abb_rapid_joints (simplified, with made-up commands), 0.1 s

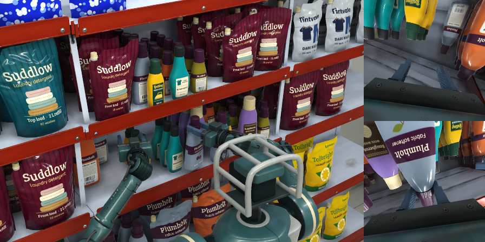R joints 97 36 -52 129 34 -89 63, 462 -86 1248, 97 25 1, -25 97 0, 42. L joints 84 46 -38 122 45 -71 45, 510 159 1255, 94 -34 0, 34 94 0, 66. Torso joints 282. Base. Camera -830 854 2121, 73 -50 -47, -56 -83 0
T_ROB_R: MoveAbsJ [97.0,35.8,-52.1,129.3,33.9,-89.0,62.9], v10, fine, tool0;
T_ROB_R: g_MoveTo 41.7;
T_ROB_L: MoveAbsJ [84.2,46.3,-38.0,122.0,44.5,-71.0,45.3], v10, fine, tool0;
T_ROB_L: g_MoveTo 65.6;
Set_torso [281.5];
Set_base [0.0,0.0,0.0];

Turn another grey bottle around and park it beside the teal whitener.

T_ROB_R: MoveAbsJ [100.2,31.2,-57.4,125.8,26.6,-99.6,65.5], v300, fine, tool0;
T_ROB_R: g_MoveTo 31.8;
T_ROB_L: MoveAbsJ [87.5,37.6,-46.8,114.4,24.8,-81.0,51.3], v400, fine, tool0;
